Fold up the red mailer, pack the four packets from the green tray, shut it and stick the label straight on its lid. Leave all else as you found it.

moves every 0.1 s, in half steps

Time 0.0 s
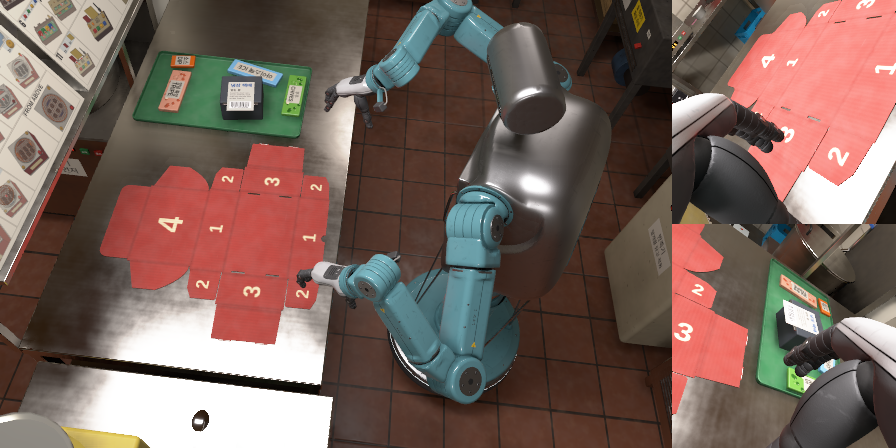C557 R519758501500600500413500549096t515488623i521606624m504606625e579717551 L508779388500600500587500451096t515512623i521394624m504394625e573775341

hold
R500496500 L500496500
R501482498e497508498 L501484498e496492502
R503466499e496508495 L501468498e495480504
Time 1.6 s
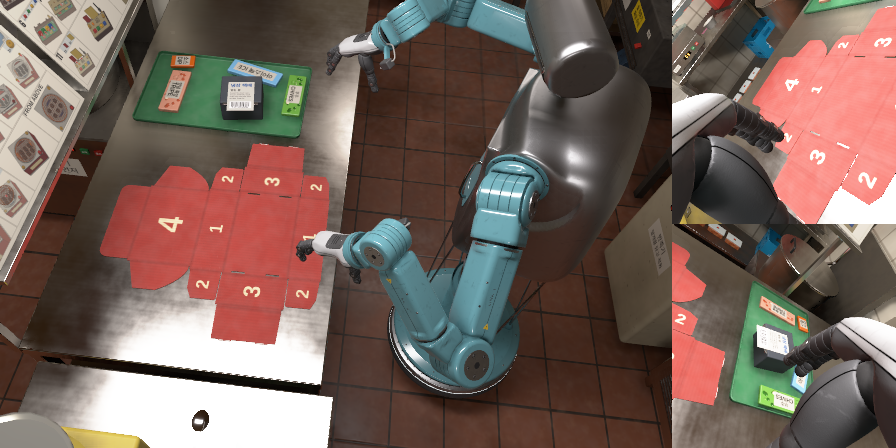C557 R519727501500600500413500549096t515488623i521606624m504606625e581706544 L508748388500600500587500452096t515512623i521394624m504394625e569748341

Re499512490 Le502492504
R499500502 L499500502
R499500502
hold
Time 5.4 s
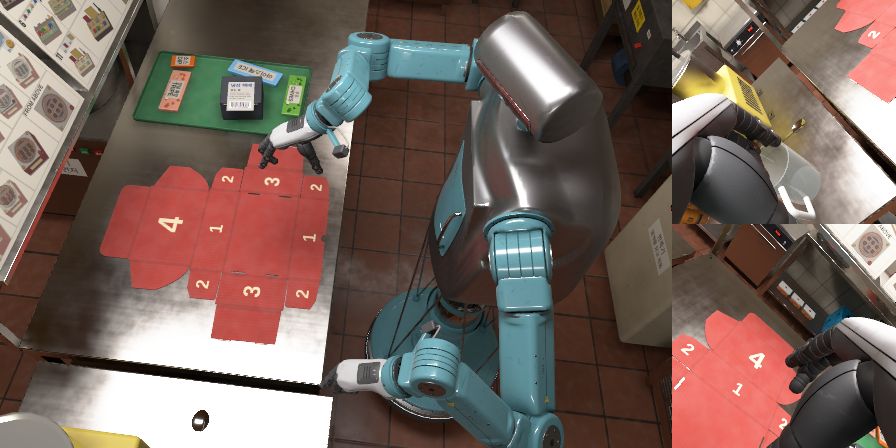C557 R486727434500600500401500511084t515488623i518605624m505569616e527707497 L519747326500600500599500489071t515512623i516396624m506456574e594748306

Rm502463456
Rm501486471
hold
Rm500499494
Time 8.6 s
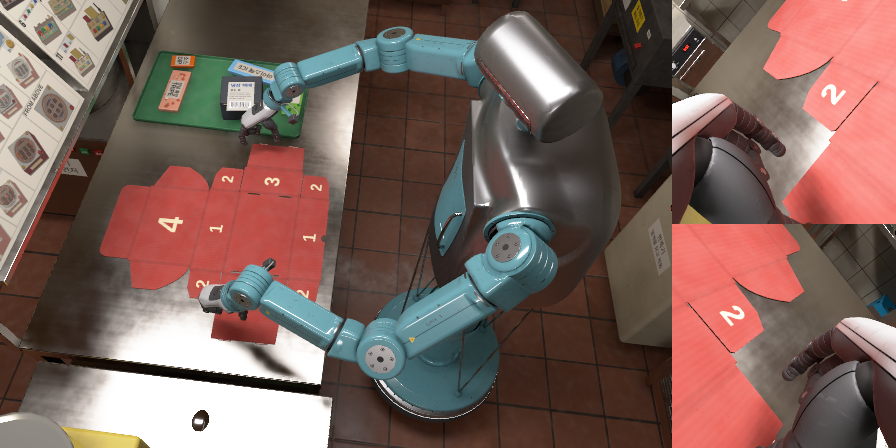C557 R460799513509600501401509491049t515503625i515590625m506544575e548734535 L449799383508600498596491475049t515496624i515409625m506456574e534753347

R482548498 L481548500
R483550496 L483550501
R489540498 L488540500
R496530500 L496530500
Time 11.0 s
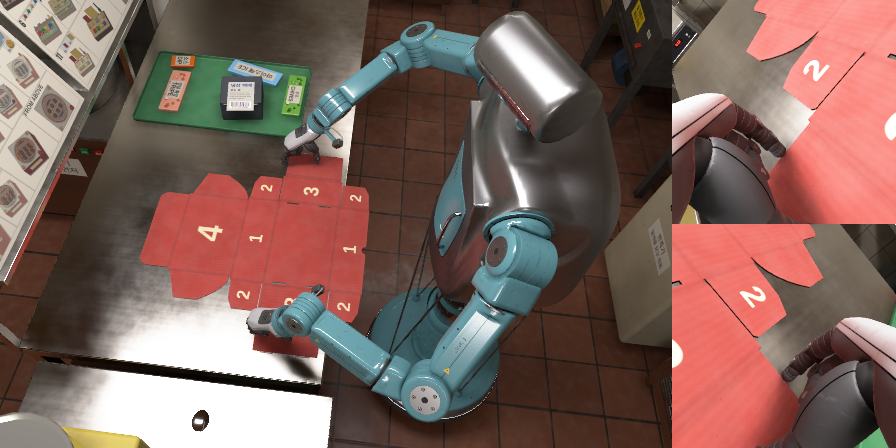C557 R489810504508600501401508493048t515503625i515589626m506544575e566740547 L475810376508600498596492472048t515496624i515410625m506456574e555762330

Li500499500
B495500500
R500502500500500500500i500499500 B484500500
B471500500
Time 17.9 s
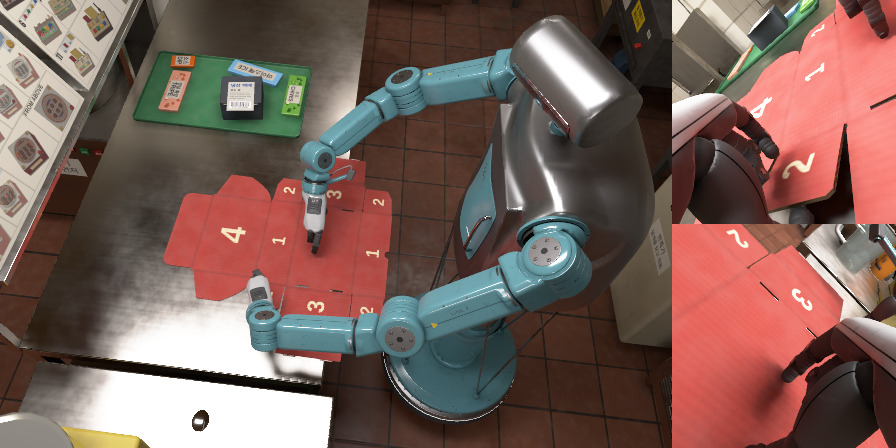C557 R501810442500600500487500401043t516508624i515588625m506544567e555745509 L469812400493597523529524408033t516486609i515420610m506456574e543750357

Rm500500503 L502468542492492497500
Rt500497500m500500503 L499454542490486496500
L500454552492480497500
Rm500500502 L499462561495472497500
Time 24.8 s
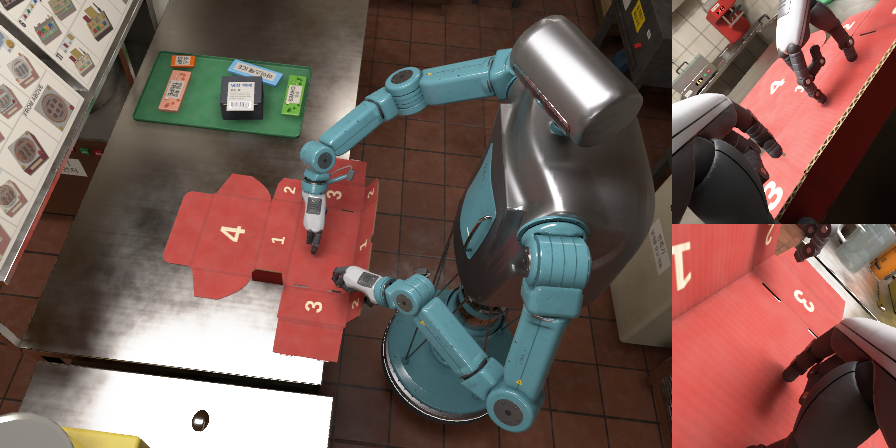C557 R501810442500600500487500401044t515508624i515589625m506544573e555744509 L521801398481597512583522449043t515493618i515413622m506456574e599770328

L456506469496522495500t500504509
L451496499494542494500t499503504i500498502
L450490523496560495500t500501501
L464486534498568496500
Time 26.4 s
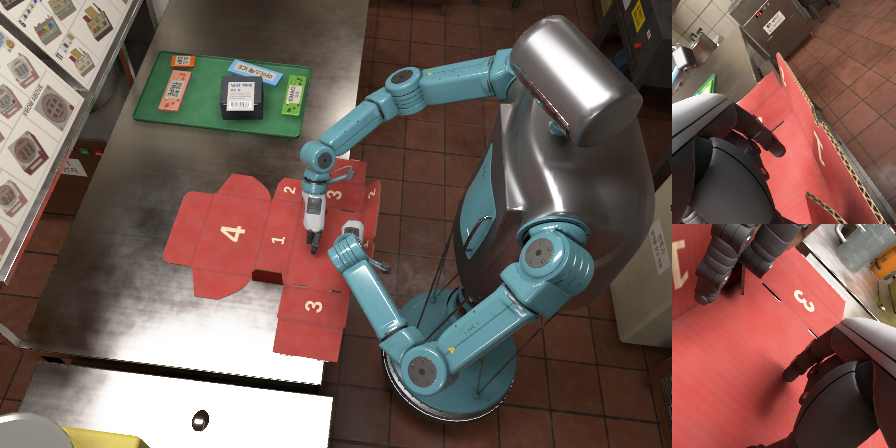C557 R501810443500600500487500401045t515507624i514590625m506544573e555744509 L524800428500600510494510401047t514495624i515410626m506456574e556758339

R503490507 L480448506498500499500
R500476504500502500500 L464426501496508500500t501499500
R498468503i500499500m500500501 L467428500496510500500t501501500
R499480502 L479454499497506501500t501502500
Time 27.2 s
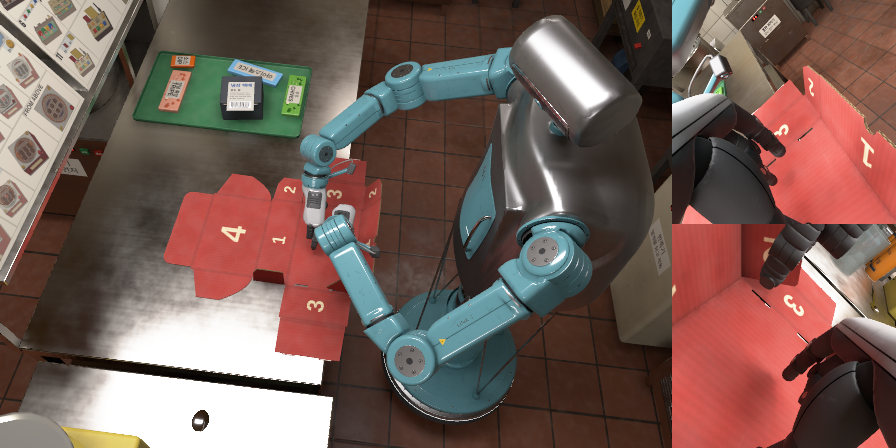C557 R501805443500600500486500401048t516504624i515590625m506544574e555743512 L517785428501600507490507401049t515496624i515410626m506456574e548752342

hold
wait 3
Li500499500m500500501
Lt500504500i502495500m500499512
Lt500509500i504490500m499488533
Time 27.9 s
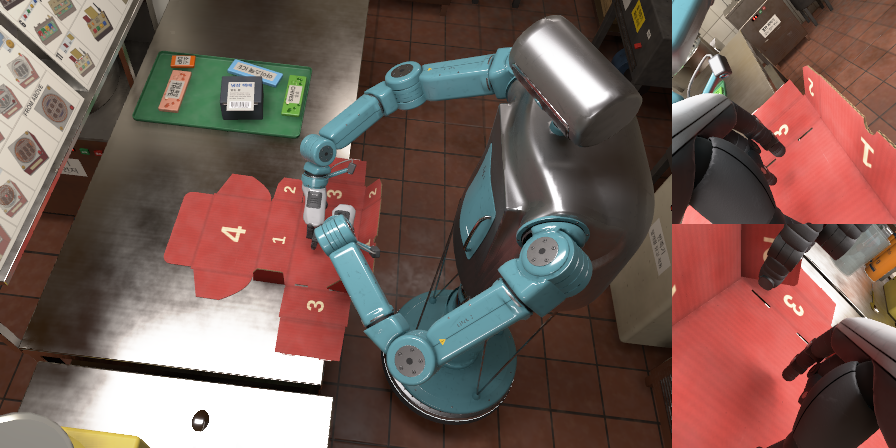C557 R501805444500600500486500401048t516504624i515590625m506544574e555742512 L517785428501600507490507401050t515497624i515408626m506457576e548752342

Lt500513499i505490500m498459547
Lt500512499i505490499m498445540
Li503494499m499454520
Lm500471503
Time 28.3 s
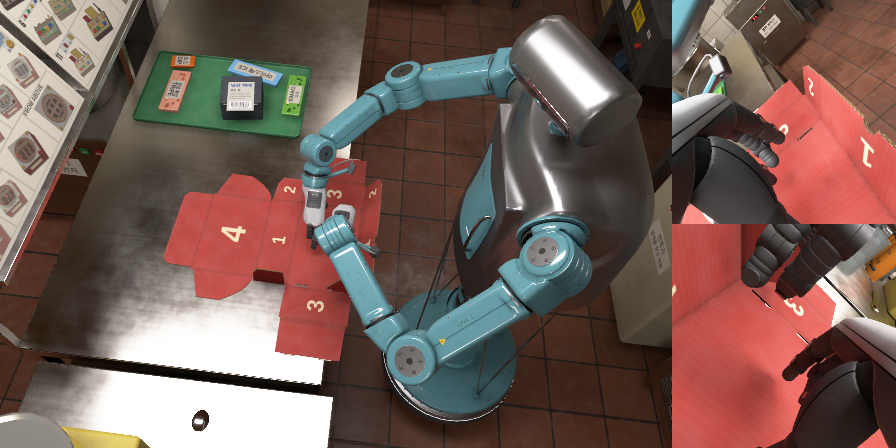C557 R501805444500600500486500401048t516504624i515590625m506544574e555742512 L517785428501600507490507401095t515511623i521396625m504407626e548752342

Lm500486499
hold
hold
hold
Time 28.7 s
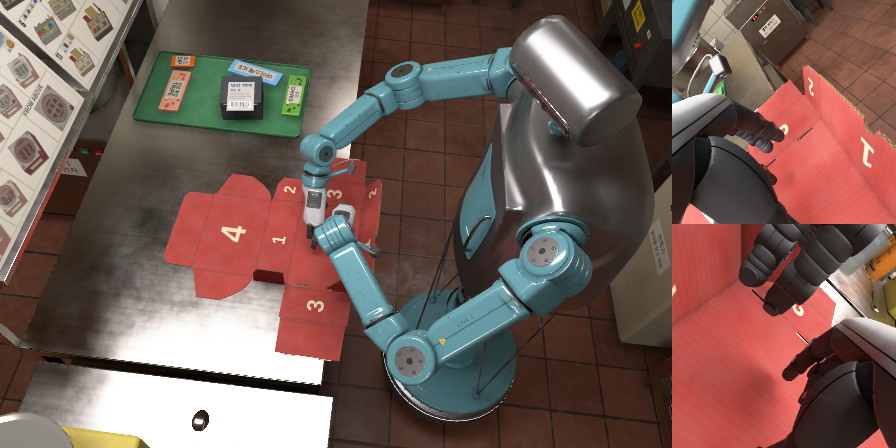C557 R501805444500600500486500401048t516504624i515590625m506544574e555742512 L517785428501600507490507401096t515512623i521395624m504394625e548752342

R495478537497510501500t500502497i500495492e509484541 L473502516497502508500
R490456575494520501500t499504493 L445504534495502518500
R485456595492524502500t499504493i500496492 L433504545493502522500
R477472592492524502500t499503494i500497493 L434508544493502522500
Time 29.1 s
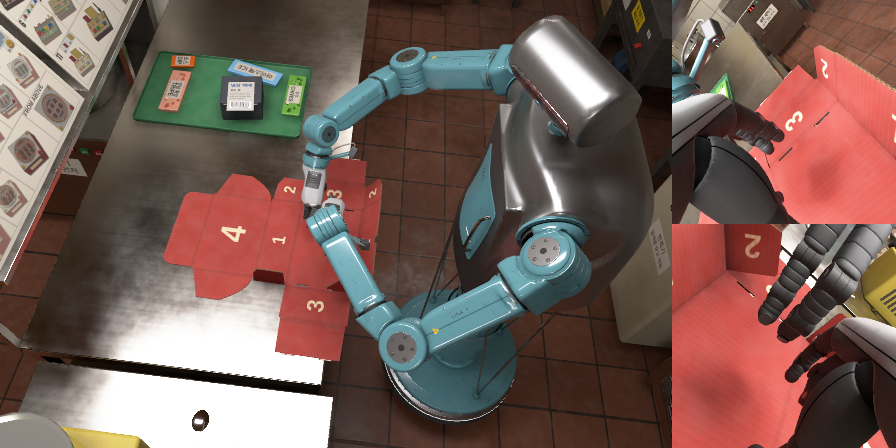C557 R499798456499600497475496403041t515508618i515584618m506544574e559739524 L508786434491600504488503401096t515512623i521394624m504394625e544750350

R465498589494524501500t500505491i500496493 L441518536494502520500
R453522589494524501500t500507498i500494499m500500499 L451534528496502517500
R449532588496524502500t500502496i500499497m501500500 L469562518498502511500
R449534588496524502500t500503500i500496499m500500499 L488588507
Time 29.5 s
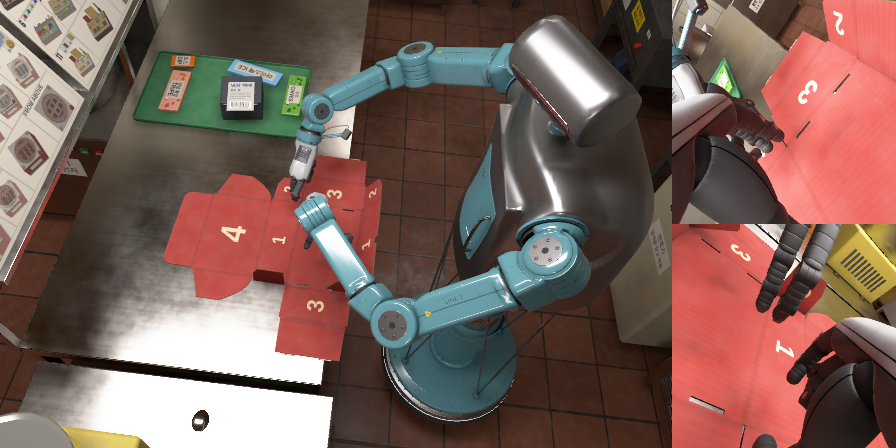C557 R490801475497600493458492409032t515514613i515579613m506544574e563740529 L497793440480598501486498401096t515512623i521394624m504394625e542750359

R449532588496522502500t501508497i502491496m500500497 L497594501
R451530580497522501500t500500499i501500500m499500500 L500582500
R469520552t500504498i500498499m500500499 L500562500
R488508519502506501500t500495498i499507500m500500502 L500544500
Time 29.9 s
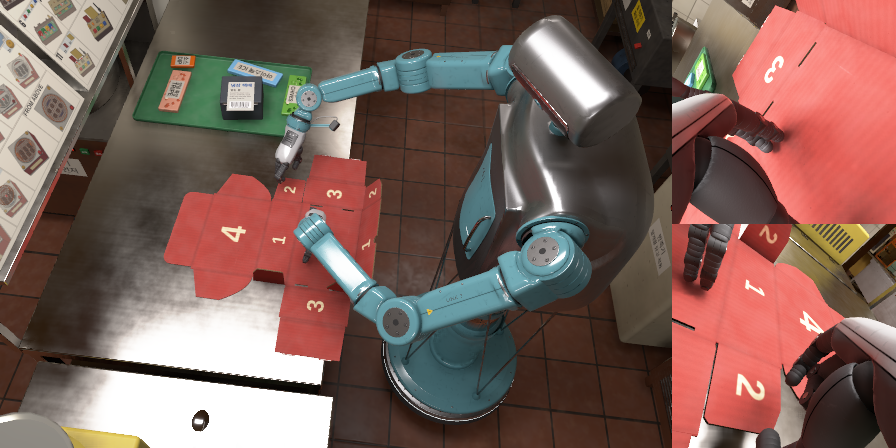C557 R480807490495599491446489416028t515517611i516576611m506544573e561742525 L496810440480598501486498401096t515512623i521395624m504394625e546755362

L501526498
hold
L499522497
Li501499500
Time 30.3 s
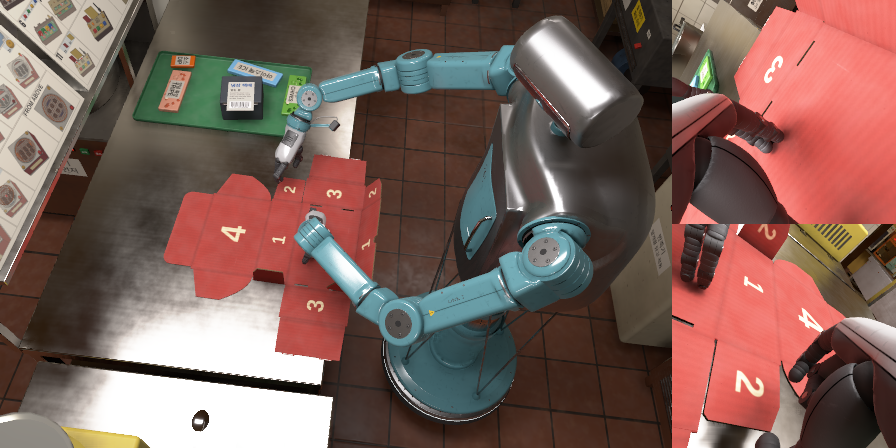C557 R481807490494599491445490417033t516514609i515581610m506544574e561742525 L496811440479598504486501401096t515512623i521395624m504394625e546756362

hold
hold
Lm501498501
R493502503
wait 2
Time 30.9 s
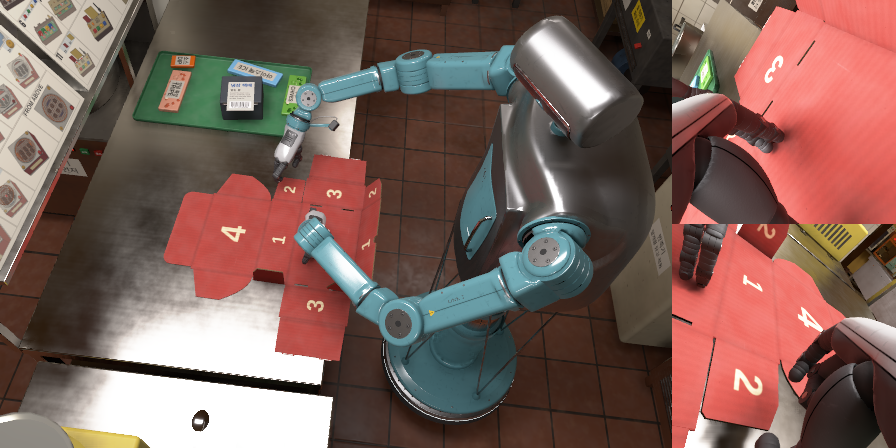C557 R480807491494599492445490417034t516513609i515581610m506544574e561742524 L496811441479598505486502401096t515513623i521395624m504395625e546756362

Lt501499500i500498499
Lm501497501
hold
hold
Li500497499m500497501
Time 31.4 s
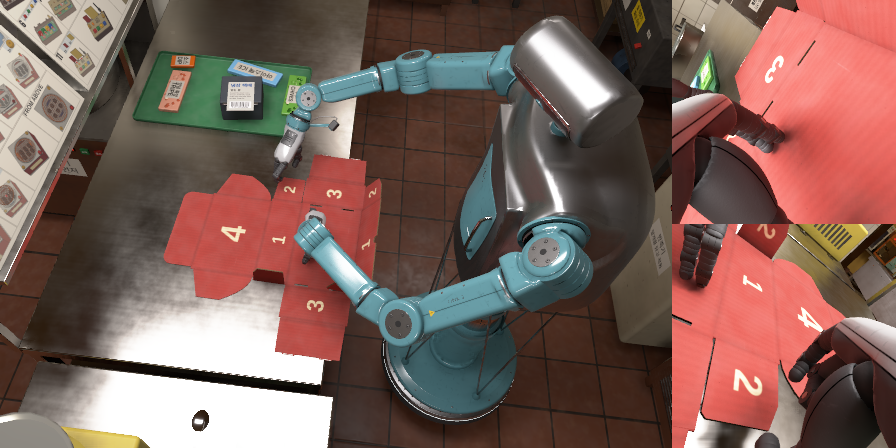C557 R480807491494599492445490417034t516513609i515581610m506544574e561742524 L496811441479598505486502401096t515513622i521396625m504395625e546756362

hold
Lt501498500i500496499m500496501
hold
Lt501497500
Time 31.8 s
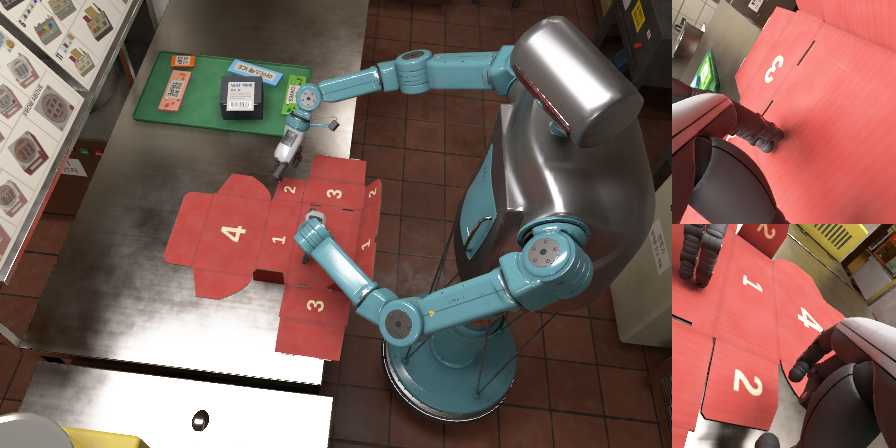C557 R480807491494599492445490417034t516513609i515581610m506544574e561742524 L496811440479598505486502401096t515512622i521393624m504394625e546756362

Lt501496501
Lt501495501
Lt501494502i500499500
Lm500497500
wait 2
Lt501495501
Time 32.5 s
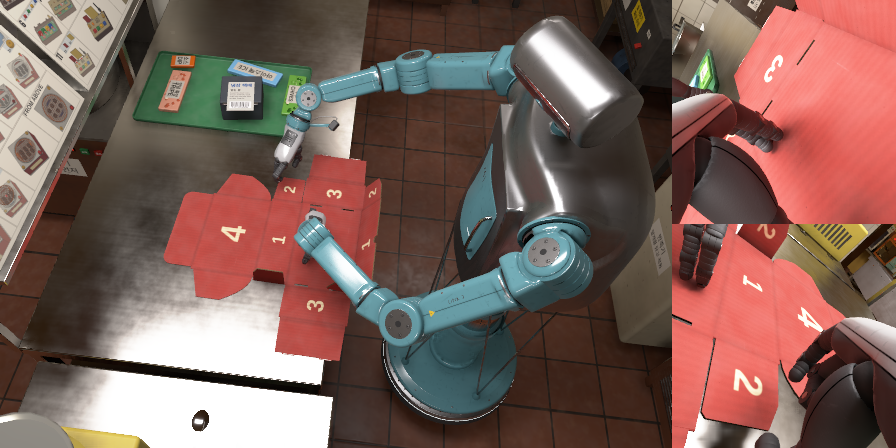C557 R480807491494599492445490417034t516513609i515581610m506544574e561742524 L496811440479598504486501401096t515512623i521393624m504393625e546756362

Li500501501
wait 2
Lt501497500
Li501501500
Lt501496501
Lt502496501
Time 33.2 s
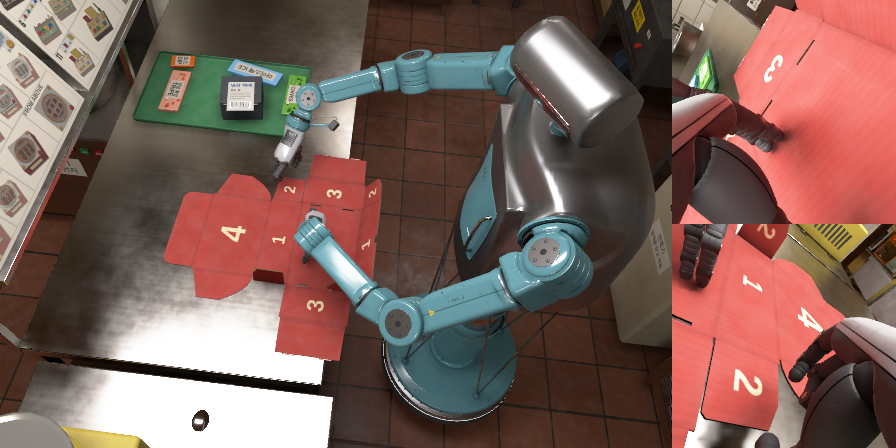C557 R480807491494599492445490417034t516513609i515581610m506544574e561742524 L496811440479598504486501401096t515511622i521395624m504394625e546756362

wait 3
Lm499497501
Li500498500
hold
Lm499496500
L501524498
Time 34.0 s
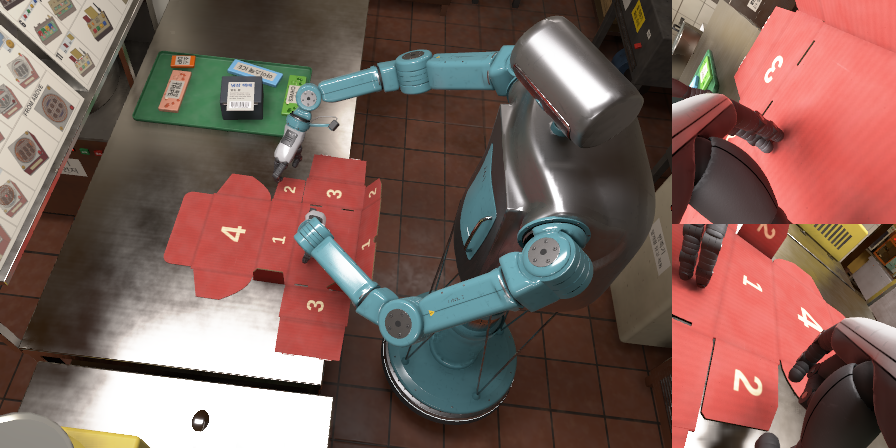C557 R480807491494599492445490417034t516513609i515581610m506544574e561742524 L496810440478598504486501401096t515511622i521393624m504394625e546756362

hold
hold
R497518498
R497532493500498500500
R496538491
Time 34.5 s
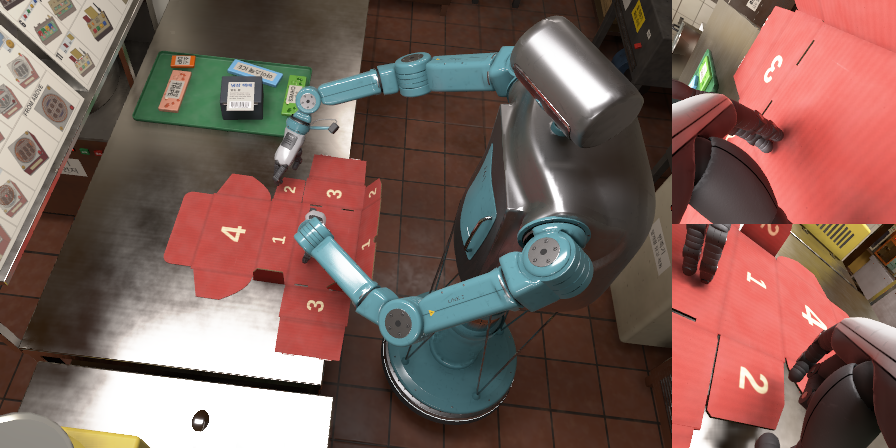C557 R480810490494599492446490416034t516513609i515581610m506544574e560743522 L496811440478598504486501401096t515511622i521393624m504394625e546756362

R495534490
R496522488 Li500501501
R494510487 Lm500496501
R496502488
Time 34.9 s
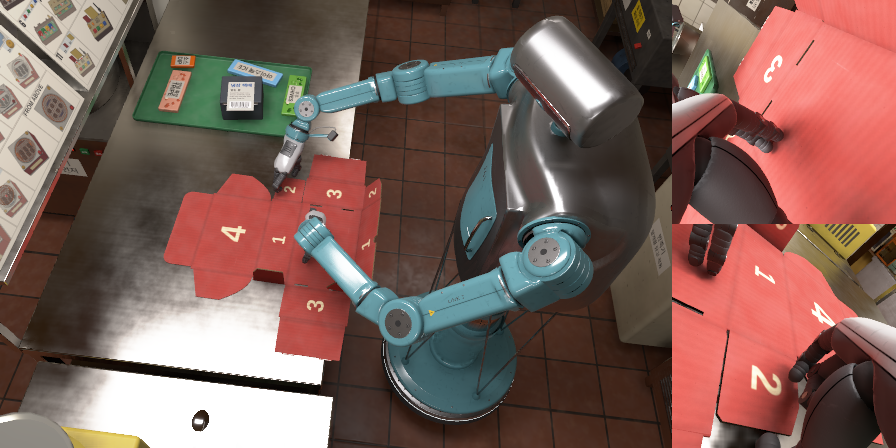C557 R480814487494599492446490416034t515513609i515581610m506544574e559745518 L496811440478598504486501401096t515511622i521394624m504394625e546756362

R496496491t500500501 Li501501500
R498488496e500490512
R498482496e500486514
R496476495e502488515 Lt502496501
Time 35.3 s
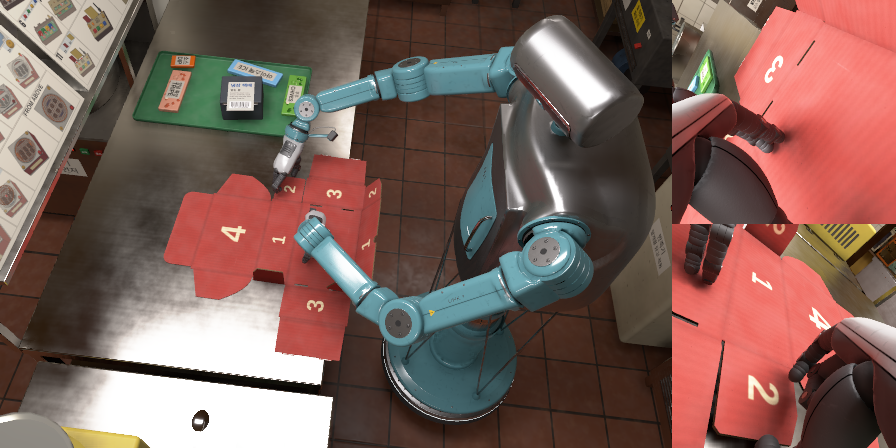C557 R479811486494599492446490416034t515513610i515581610m506544574e559743519 L496810440478598504486501401096t515511622i521396625m504394626e546756362

R495472492e502490515 Lm499495500
R494466487e499486516 Li500498499
R495462482t501501499
R495464478t501502499
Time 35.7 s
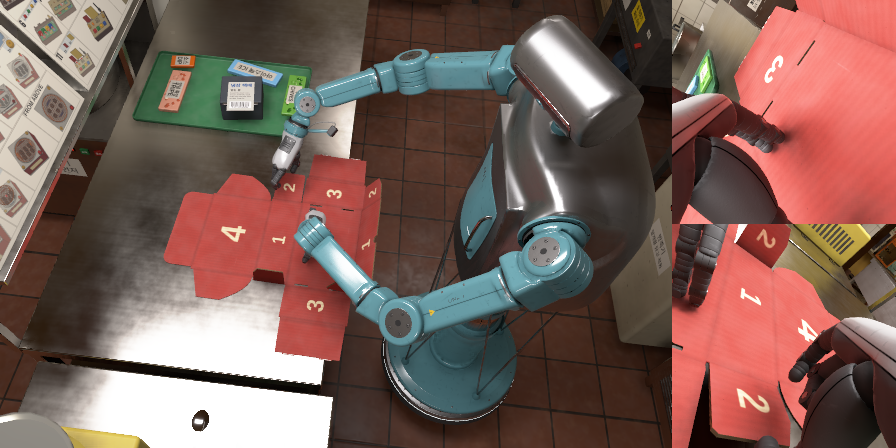C557 R479804484494599492446490416035t515512610i515581610m506544574e559740523 L496810441478598504486501401096t515511622i521396625m504393626e546756362

R496474483497500501500 Li500497499
R498502518490500505500
R503532547485500509500t500499500 Li501497499m500496500
R504558543485500509500t500499500 Lm501496500
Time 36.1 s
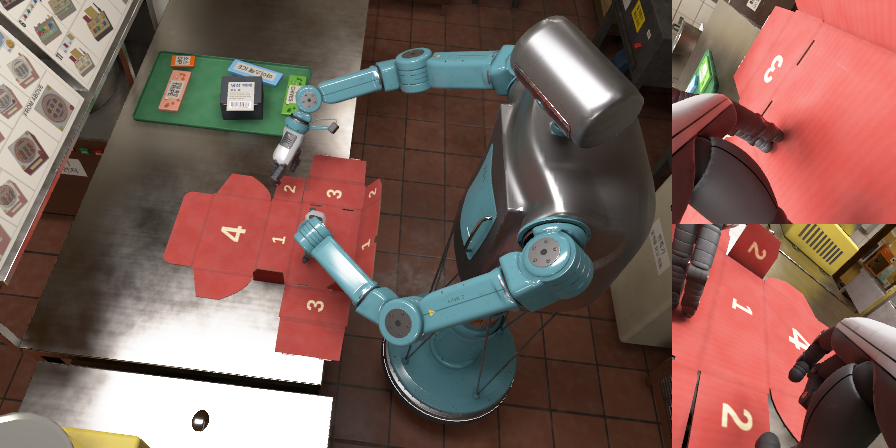C557 R479804485491599486447483417033t515514609i515581610m506544574e561742525 L496810440478598504486501401096t515510623i521394624m503393625e546756362

R499562516487500509500
R496544483492500505500
R492514464 Lm501497500
R489480458504504498500
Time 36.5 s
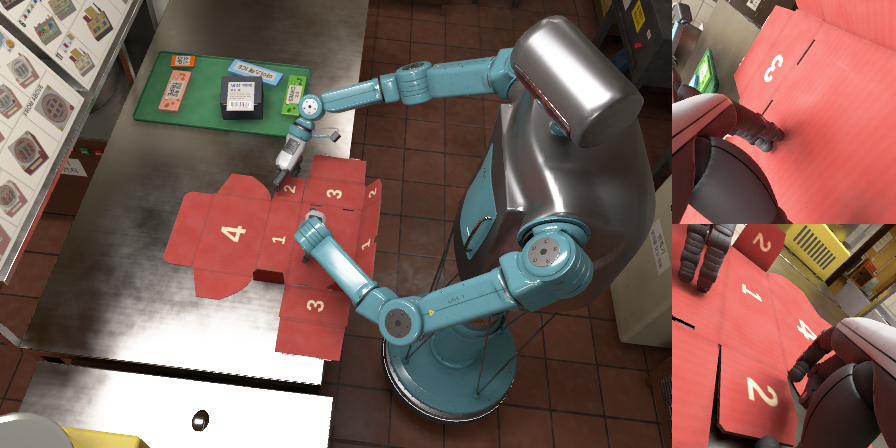C557 R479812485487597480447476418036t514511610i515581610m506544574e561747520 L496810440478598504486501401096t516510623i522394624m504393625e546756362

R487458449506510494500t501502500
R487452439507518493500e490468522 Li500498499m501497500
R486458429504524493500t506504499
R486474422500530496500t507504499 Lm501498500
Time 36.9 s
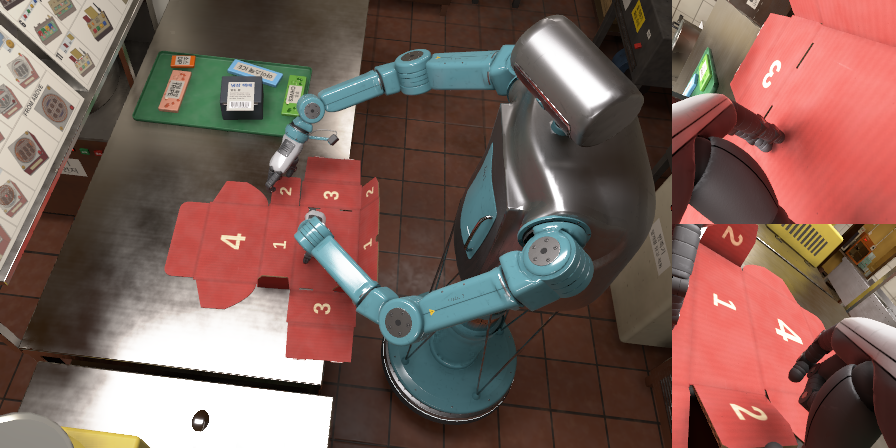C557 R476802477488599487437483424036t509511609i515581610m506544574e560741524 L496810440478598503486500401096t518511622i521397625m504392625e546756362

R486494418499536497500t509504499 Lt499495501
R482520424500542500500t508503500 Lt498495501i501494498m501500500
R480528442499546502500
R484546454496544502500 Lt497496501i501494498
